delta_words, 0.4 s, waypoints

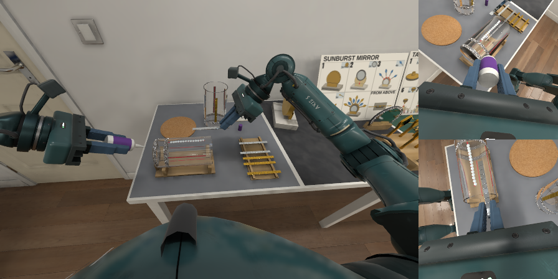R 49 302 371, -60 80 -3, -8 -2 100, 9. L -215 263 245, 64 65 40, 53 0 -85, 31. Base. Head -8 45. Camera 464, 0 71 71, 100 0 0

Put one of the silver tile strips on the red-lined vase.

R left 71 down 9 near 30 cw 1 tipleft 1 close 2 L right 0 tipaway 0 close 5 B500500500 E500500
